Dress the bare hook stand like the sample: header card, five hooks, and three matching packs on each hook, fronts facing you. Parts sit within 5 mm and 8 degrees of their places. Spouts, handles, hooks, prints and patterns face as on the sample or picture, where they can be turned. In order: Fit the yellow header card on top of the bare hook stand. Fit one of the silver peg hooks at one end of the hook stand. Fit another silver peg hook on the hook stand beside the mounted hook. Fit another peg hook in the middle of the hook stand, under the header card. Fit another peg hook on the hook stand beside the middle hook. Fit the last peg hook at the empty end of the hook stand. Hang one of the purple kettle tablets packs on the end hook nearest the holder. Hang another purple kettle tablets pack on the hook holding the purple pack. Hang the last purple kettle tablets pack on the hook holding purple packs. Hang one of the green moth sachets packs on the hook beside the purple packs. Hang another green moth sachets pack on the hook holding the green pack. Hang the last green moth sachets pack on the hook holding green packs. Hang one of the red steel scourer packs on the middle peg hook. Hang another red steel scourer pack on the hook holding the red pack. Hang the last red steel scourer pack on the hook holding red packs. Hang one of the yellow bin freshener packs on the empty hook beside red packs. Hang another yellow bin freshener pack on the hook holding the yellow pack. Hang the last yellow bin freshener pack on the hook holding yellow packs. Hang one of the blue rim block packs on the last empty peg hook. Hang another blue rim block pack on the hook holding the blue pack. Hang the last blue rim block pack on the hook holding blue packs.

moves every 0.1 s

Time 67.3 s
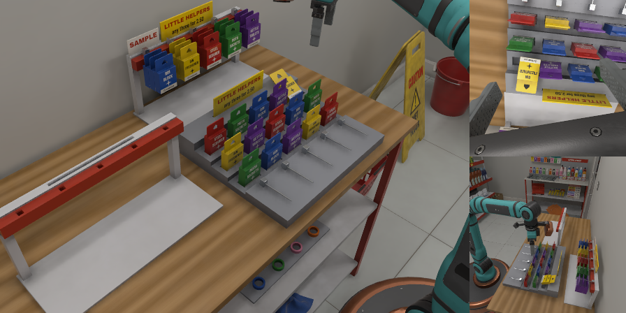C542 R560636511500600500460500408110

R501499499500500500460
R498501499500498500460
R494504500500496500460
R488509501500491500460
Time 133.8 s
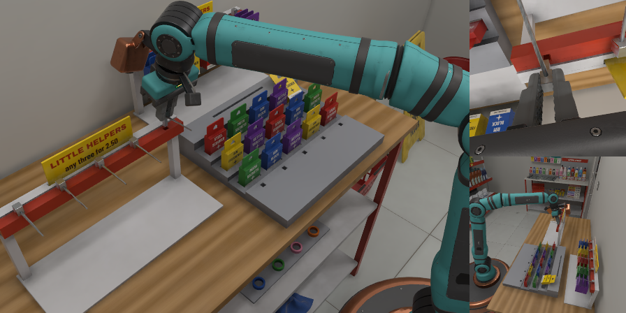C542 R470655452479596520431500427013

R501516499501501501500
R501515499502501502500
R501513500502500502500
R501508500
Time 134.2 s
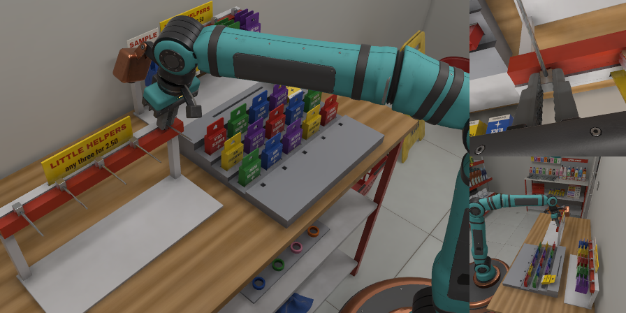C542 R470661452477595522431500428013

hold
R501500500
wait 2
R501500500500500500517
hold
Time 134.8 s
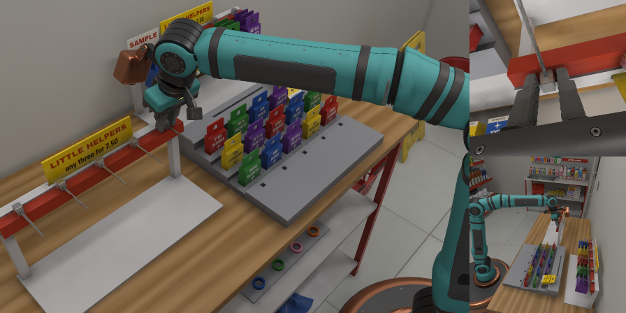C542 R469662452477595522431500427029

hold
hold
R502494499
R504487497
R508482497500500501500
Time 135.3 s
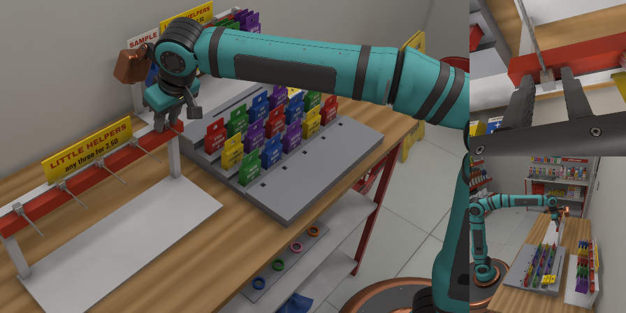C542 R470660452477595522431500427030

R513480498
R522484503501500501500
R531490509501500501500
R542497515502500502539
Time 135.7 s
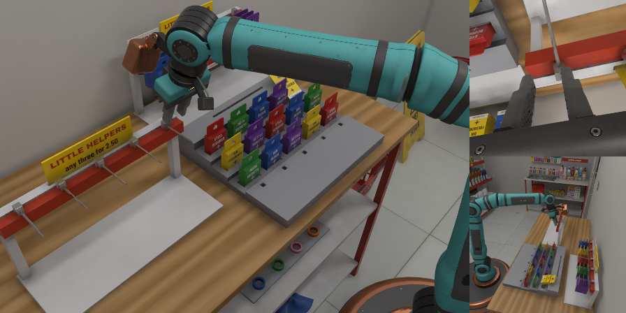C542 R476655452476594523431500427030

R551500519502500502500
R557503521503500502500
R559505522503500502500
R559507522503500502500
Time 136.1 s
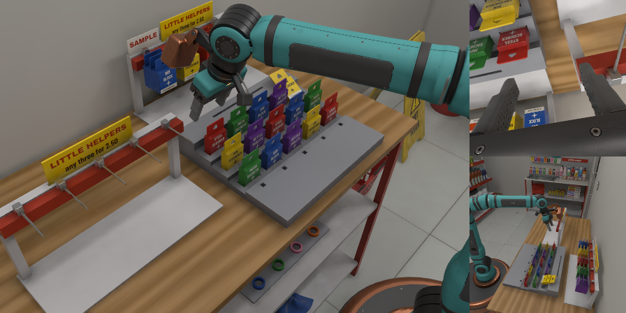C542 R495656460473593525431500427069

R559510522503500502500
R559513522503501502500
R558516522503501502500
R557519521503500502500
